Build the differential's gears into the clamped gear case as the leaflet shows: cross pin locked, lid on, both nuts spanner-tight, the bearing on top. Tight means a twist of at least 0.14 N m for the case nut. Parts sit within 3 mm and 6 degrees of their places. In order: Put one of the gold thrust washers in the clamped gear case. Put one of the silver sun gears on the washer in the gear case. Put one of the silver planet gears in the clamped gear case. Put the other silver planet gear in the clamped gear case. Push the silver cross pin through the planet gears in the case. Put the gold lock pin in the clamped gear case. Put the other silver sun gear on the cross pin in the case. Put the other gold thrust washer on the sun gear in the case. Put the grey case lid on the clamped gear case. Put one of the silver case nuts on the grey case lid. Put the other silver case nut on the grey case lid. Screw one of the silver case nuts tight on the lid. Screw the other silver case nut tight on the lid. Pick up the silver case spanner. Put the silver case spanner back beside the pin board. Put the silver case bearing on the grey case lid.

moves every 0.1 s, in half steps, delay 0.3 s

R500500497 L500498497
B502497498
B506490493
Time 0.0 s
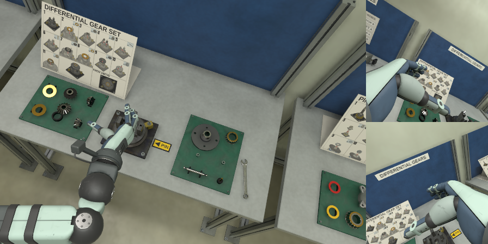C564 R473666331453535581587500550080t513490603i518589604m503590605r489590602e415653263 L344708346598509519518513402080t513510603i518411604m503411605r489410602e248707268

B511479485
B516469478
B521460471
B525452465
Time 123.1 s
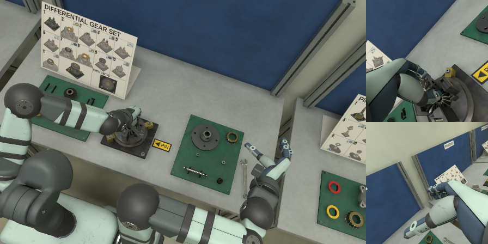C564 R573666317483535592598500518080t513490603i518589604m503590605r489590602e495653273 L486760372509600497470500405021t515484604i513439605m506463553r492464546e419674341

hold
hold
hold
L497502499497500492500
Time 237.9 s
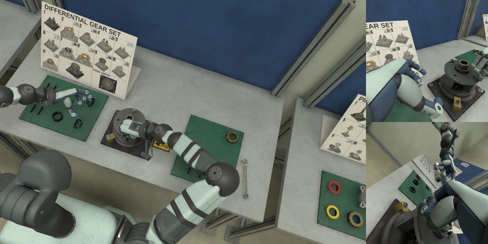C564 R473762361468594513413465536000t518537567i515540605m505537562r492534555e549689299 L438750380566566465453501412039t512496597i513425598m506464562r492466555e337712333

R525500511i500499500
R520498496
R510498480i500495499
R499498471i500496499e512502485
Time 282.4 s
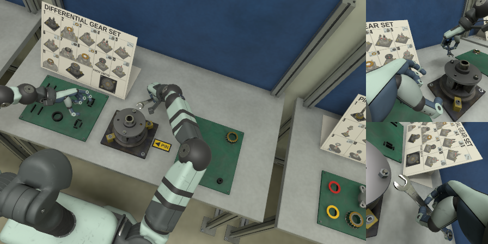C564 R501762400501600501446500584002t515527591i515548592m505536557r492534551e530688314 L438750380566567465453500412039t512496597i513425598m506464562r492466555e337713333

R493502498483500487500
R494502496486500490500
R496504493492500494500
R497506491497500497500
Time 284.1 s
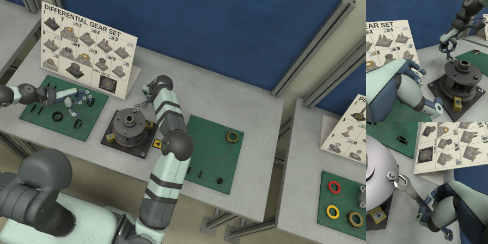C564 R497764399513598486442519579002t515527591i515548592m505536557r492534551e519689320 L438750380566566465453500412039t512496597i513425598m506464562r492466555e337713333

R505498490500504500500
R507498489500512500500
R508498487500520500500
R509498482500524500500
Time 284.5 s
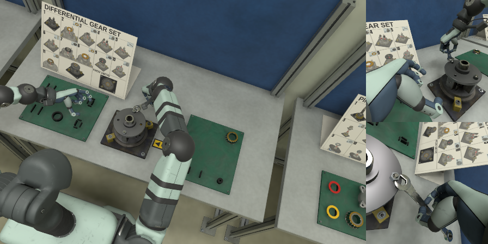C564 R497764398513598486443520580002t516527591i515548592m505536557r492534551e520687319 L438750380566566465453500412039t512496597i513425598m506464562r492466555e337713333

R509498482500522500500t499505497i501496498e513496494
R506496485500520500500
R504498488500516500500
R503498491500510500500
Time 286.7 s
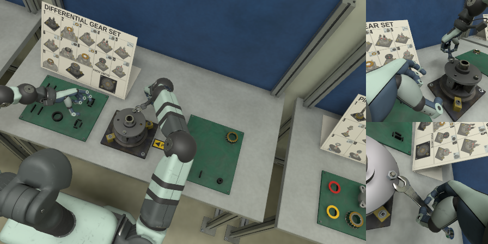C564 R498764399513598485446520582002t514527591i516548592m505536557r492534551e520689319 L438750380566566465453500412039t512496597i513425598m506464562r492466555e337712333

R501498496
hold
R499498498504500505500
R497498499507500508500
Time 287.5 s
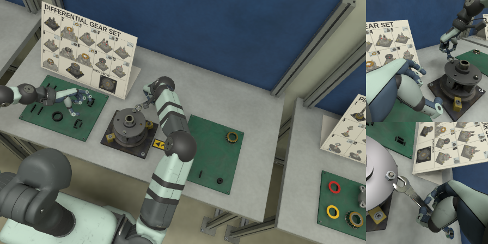C564 R498764399509599488443515581002t514527591i516548592m505536557r492534551e523689319 L438750380566566465453501412039t512496597i513425598m506464562r492466555e337712333

R497498492
R501498491
R503498491500502500500
R505498490500506500500
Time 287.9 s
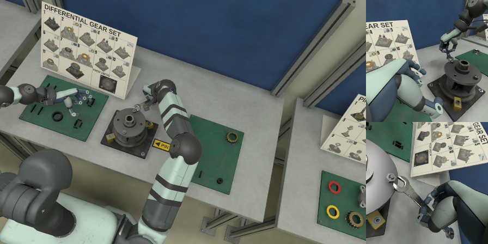C564 R497764399506599491443511581002t515527591i516548592m505536558r492534551e524689318 L438750380566566465453500412039t512496597i513425598m506464562r492466555e337712333

R506498487500512500500
R510498484500520500500
R509498482500524500500
R509498482503522501500
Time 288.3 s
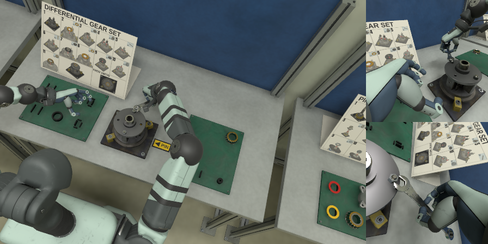C564 R497764398506599491446511583002t515527591i516548592m505536558r492534551e526687316 L438750380566566465453500412039t512496597i513425598m506464562r492466555e337712333

R506500485503518503500
R504498488503516503500
R503498491497512499500
R502496493492508494500
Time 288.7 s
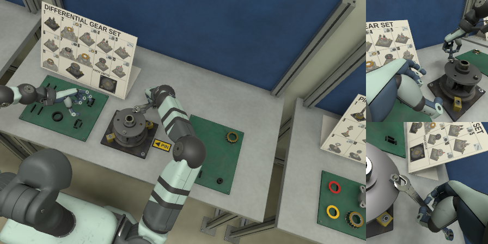C564 R499764395504600491459510591002t515527591i516548592m505536558r492534551e528685314 L438750380566566465453501412039t512496597i513425598m506464562r492466555e337712333

R501498496496508495500
R500498494503506501500
R500498494503504503500
Rt501506497
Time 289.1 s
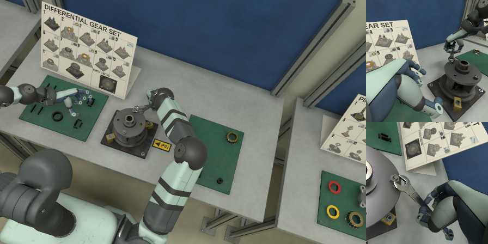C564 R499764393504599488467513594002t515527591i516548592m505536558r492534551e526684314 L438750380566567465453501412039t512496597i513425598m506464562r492466555e337712333

hold
Rm500501499
hold
hold
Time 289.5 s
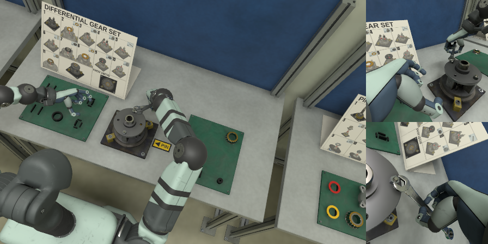C564 R499764393503599490470511595002t515527591i516548592m505536558r492534551e527683313 L438750380566567465453500412039t512496597i513425598m506464562r492466555e337712333

R501500497t502508497i501494497m500500499r500501499
R501502496
R498504494t502509496i501493496m500500498r500501498
hold
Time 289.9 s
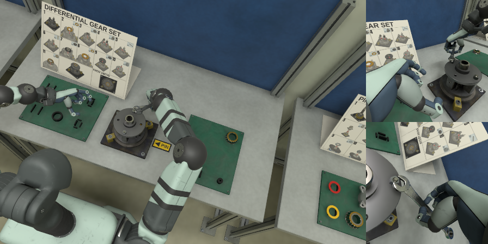C564 R499764393503599490469511595003t515527591i516548592m505537557r492534551e527684313 L438750380566566465453500412039t512496597i513425598m506464562r492466555e337712333

R496500495t501510495i501492496
R496500493
R494500494t502511494i502491495m500500499r500500499
R496500493
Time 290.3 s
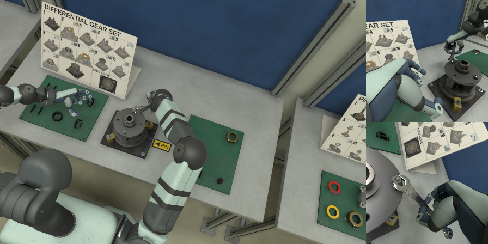C564 R499765393503599490470511595002t515527591i515548592m505537555r492535549e527684313 L438750380566566465453500412039t512496597i513425598m506464562r492466555e337712333

hold
R499498496t501512494i501490494m500501498r500501499
hold
hold
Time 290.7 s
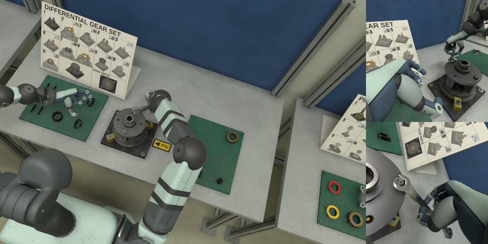C564 R497765392503599489470511595002t516527591i517547592m505537554r492535548e527683313 L438750380566566465453500412039t512496597i513425598m506464562r492466555e337712333

Rt501509495i501493496
Rt501506497i500496498m500499501r500499500
R501498496502502499500t501505498m500499503r500499502
R502498493502506499500
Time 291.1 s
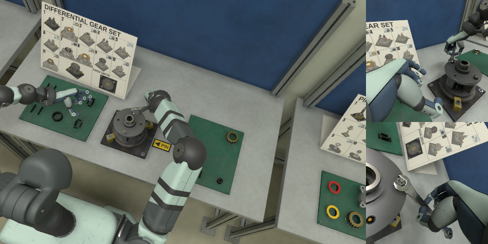C564 R497765392503599489469511595003t515527591i515547592m505538553r492536548e526683313 L438750380566566465453501412039t512496597i513425598m506464562r492466555e337712333

R503498489500512500500m500499503r500499503
R504498486500520500500
R503498482500526500500
R504500480500528500500t502507497i501495498
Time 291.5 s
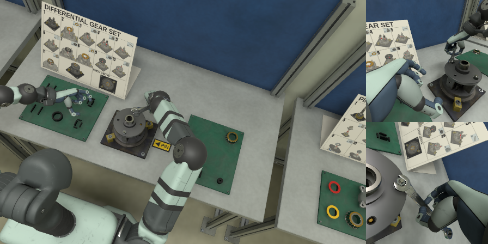C564 R497765391503599490474511596002t515527591i515548592m505537556r492535550e526683313 L438750380566566465453500412039t512496597i513425598m506464562r492466555e337712333

R504498480500528500500
R502498480500530500500t502508496i501493497m500501500r500500499e496498499
R500500481500528500500
R501500483500522500500
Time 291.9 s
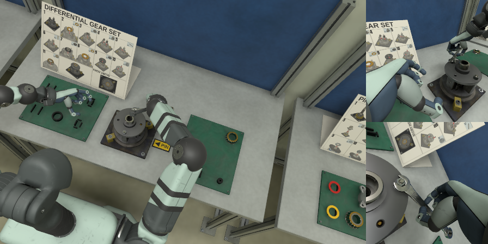C564 R498765388500599489496511599002t515528591i515548592m506536557r492535551e525680311 L438750380566566465453500412039t512496597i513425598m506464562r492466555e337712333

R500498487500514500500
R499498492t502508496i502492496m500500499r500501499
hold
Rt502509495i502491495m500500498
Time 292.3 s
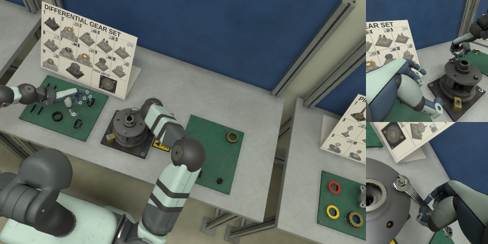C564 R498765385499599490510511599002t515528591i515548592m506537556r492535550e525680311 L438750380566566465453500412039t512496597i513425598m506464562r492466555e337713333

hold
R498498494500504500500
R499498490500510500500
R497498486500514500500t502510495i501490495r500500499
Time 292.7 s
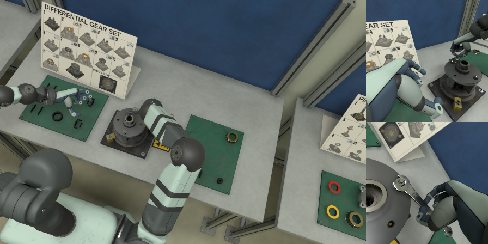C564 R498765385498599490511511599002t515528591i517548592m506537555r492536549e525680311 L438750380566567465453500412039t512496597i513425598m506464562r492466555e337713333

R496498482500520500500
R496498482500522500500t502511494i501489494m500501499r500500498
R495500485500518500500t501508495i499491495
R494500487500512500500t500505497i497494497r499500500
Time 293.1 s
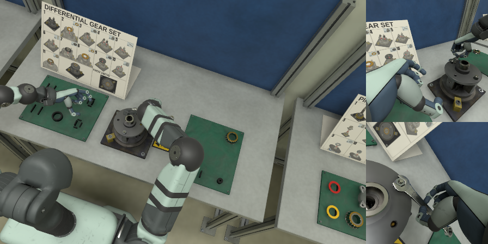C564 R498765384497599490522511597002t516528591i518548592m506537554r492536548e523679311 L438750380566567465453500412039t512496597i513425598m506464562r492466555e337713333

Rt501504497m500499502r500499502
hold
hold
R499498490500508500500t502506497m500500502r500500501
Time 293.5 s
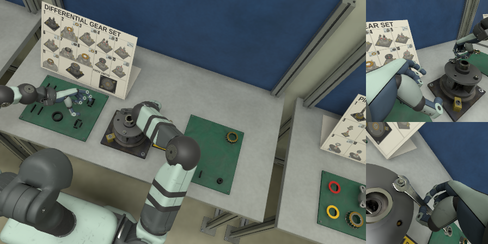C564 R498765382496599490531510594002t515528591i516548592m506538554r491535548e521678311 L438750380566566465453500412039t512496597i513425598m506464562r492466555e337713333

R497498486500516500500
R495498485500518500500t502508496i501493496m499500500
R495500485500516500500
R496500489500510500500
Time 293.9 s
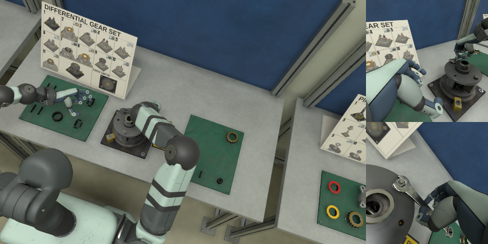C564 R498765381496599491537510592002t515528591i515548592m506537556r492535550e520677311 L438750380566566465453500412039t512496597i513425598m506464562r492466555e337713333

Ri502490495m501500499r500501499
hold
Rt502508496i502489494m501500499
R500500494500500500500
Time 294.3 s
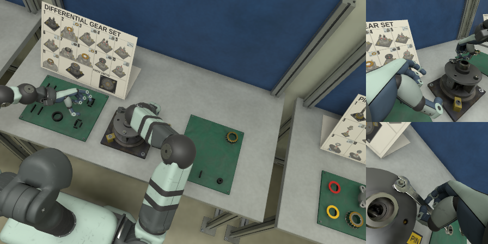C564 R497765380495599491544510589001t515529590i515550592m505537555r491535549e518677312 L438750380566566465453500412039t512496597i513425598m506464562r492466555e337713333

R499500490498504501500t502509495i503488493m500501498r500500499
R496500489498510501500
R496498489500512500500
R496498489500510500500
R496500489500506500500
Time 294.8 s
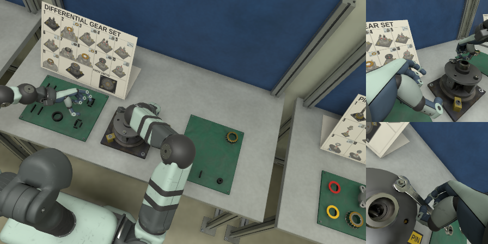C564 R497765379494599491548511587002t515529590i515549592m506538553r492536548e517677312 L438750380566566465453500412039t512496597i513425598m506464562r492466555e337713333

hold
hold
hold
R501498497500492500500
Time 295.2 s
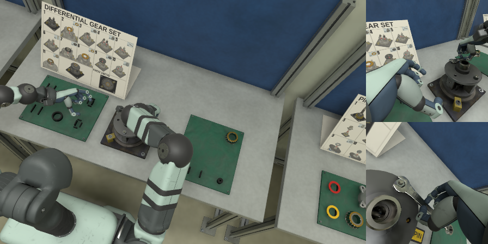C564 R497765379494599491552511585002t516529590i515550592m506538553r492536548e516677312 L438750380566566465453500412039t512496597i513425598m506464562r492466555e337713333

R503498501500484500500
R504498505500480500500
R504500507500482500500
R504500505500488500500
hold
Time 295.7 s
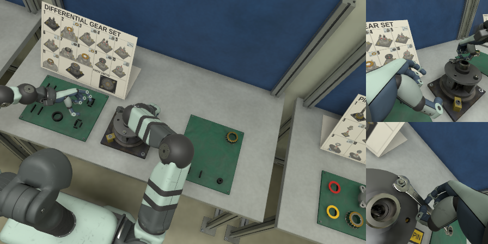C564 R497765379495599491546511588002t516529590i515549592m506538553r492536548e518677311 L438750380566566465453501412039t512496597i513425598m506464562r492466555e337713333

hold
hold
R507498496
R513498496
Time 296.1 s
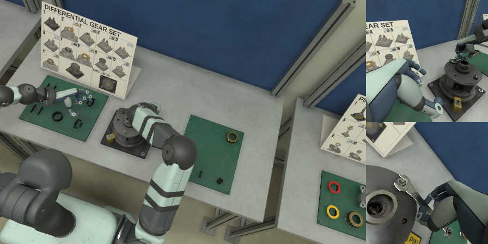C564 R497765380495599490539511591002t516528590i515548592m506538553r492536548e519677311 L438750380566566465453501412039t512496597i513425598m506464562r492466555e337713333

R518498496
R523498494
R531496492t499511495i502489493r500501499
R534492489
R532488477501492496500
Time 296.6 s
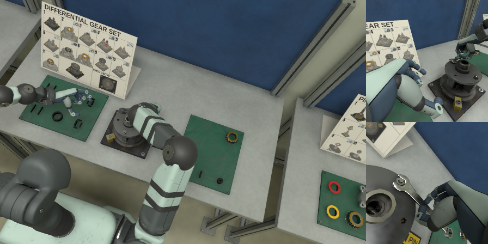C564 R498765380495599490538511592003t517527590i516548592m506538553r492536548e521677311 L438750380566566465453501412039t512496597i513425598m506464562r492466555e337712333

R525486460500482494500
R515488449500474494500i501492496
R505492446500468494500
R497496453499466498500e538496468
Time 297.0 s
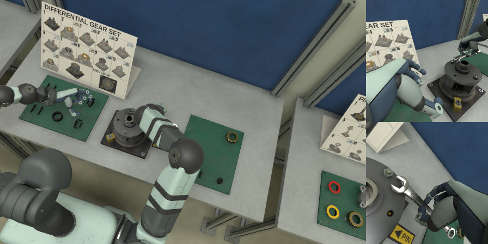C564 R505764377498599490535510593002t516527592i517546590m506538553r491537547e525675306 L439750380566567465453500412039t512496597i513425598m506464562r492466555e337712333

R489498461500468500500t501514492e534502476
R477502476500474500500
R466504488499480498500
R461504496499484498500
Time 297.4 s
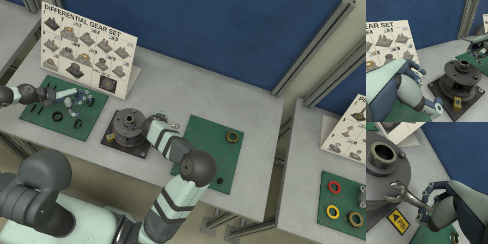C564 R505762367503599490513509599002t514526592i521544589m506538553r491537547e533673298 L438750380566566465453501412039t512496597i513425598m506464562r492466555e337712333

R461504498501486497500t504513492
R474506498
R486506496
R494504496t503514491i496493497
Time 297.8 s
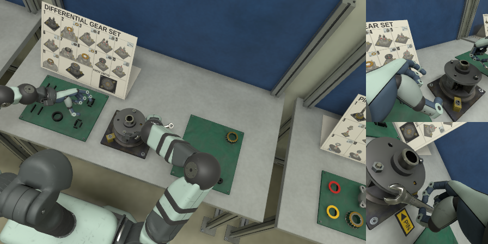C564 R498763365506599491499509600002t514526592i521544589m506538553r491537547e531672300 L438750380566566465453500412039t512496597i513425598m506464562r492466555e337712333

Rt502513492i497494499
Ri497493497
Rt503512493
R503498497500498500500
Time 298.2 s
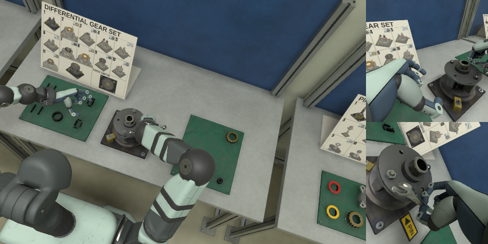C564 R495765365506599491497509600000t516530590i520543589m506538553r491537547e529673301 L438750380566567465453500412039t512496597i513425598m506464562r492466555e337712333

R513494496t503511494i500493496
R523490492501496497500
R537488490501490496500
R547488491499486492500i501494497
